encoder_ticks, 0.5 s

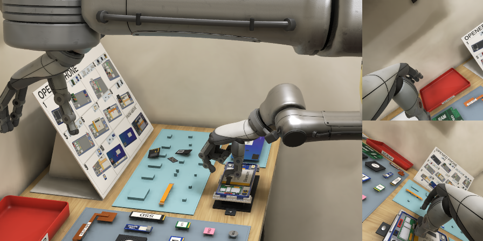R joints -26 24 -14 123 -5 -48 30, 407 -350 67, 19 -1 -98, 98 -9 19, 10, tips 17 32 122, 18 69 124, 7 47 80, -11 44 71. L joints 89 32 -83 85 -123 70 -101, 673 -26 310, 0 0 -100, -100 0 0, 104, tips 9 10 133, 25 -112 135, 6 -113 135, -11 -113 131. Torso joints 882. Base. Camera 195 876 736, 22 -89 -39, -97 -23 -2
1755,2318,1894,3453,1994,1496,2384,10,17,32,122,18,69,124,7,47,80,-11,44,71,3059,2411,1104,3012,652,2848,903,104,9,10,133,25,-112,135,6,-113,135,-11,-113,131,882,0,0,2048

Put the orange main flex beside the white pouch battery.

1921,2372,1900,3354,2128,1407,2386,5,17,36,122,19,64,122,7,47,81,-11,44,71,3059,2411,1104,3012,652,2848,903,104,9,10,133,25,-112,135,6,-113,135,-11,-113,131,882,0,0,2048
